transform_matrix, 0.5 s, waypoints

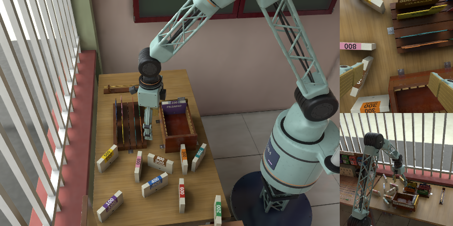R 723 -73 176, -1 -2 -100, -29 -96 2, 137. Base. Camera 798 876 1156, -12 -71 -69, -99 14 2
matrix: 0.958 -0.288 -0.012 0.723 -0.288 -0.957 -0.015 -0.073 -0.007 0.018 -1.000 0.176; gripper: 0.137
base: 0.000 0.000 0.000

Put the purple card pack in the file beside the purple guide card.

matrix: 0.844 -0.536 0.003 0.828 -0.536 -0.844 -0.003 0.078 0.004 0.001 -1.000 0.159
